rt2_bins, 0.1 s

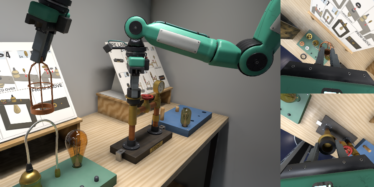R 432 116 233, 0 0 -100, 91 -41 0, 46. L 407 407 359, 20 28 -94, 81 -58 0, 17. Base. Camera -176 481 427, 81 -52 -27, -53 -85 5

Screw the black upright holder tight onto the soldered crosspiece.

0 128 128 128 128 128 128 124 128 128 128 128 128 128 255 128 128 128
